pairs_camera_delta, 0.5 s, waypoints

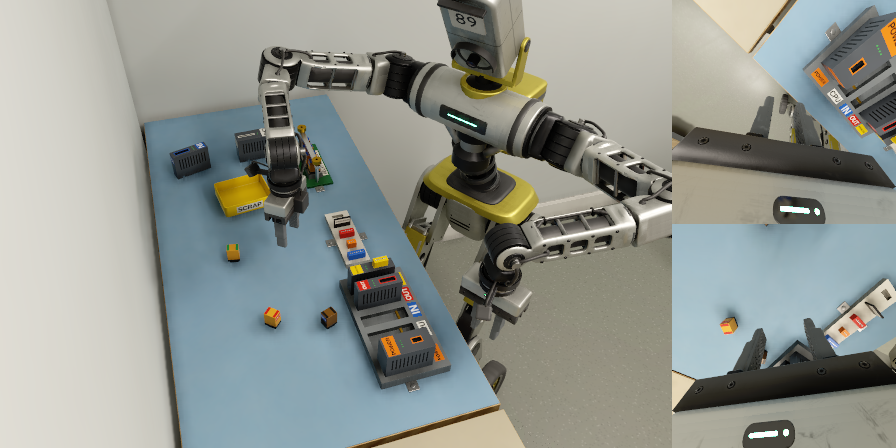R -103 17 1285, 0 73 68, 35 -64 69, 54. L 276 189 1099, 0 73 68, -76 -44 48, 29. Base. Camera 1883, 0 -73 -68

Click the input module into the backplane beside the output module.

R: position x=-63 y=-54 z=+64 rotation rx=-0.1 ry=+19.1 rz=+17.7 | L: position x=+34 y=+20 z=-59 | base forward=+0 left=+0 turn_left=+0.0
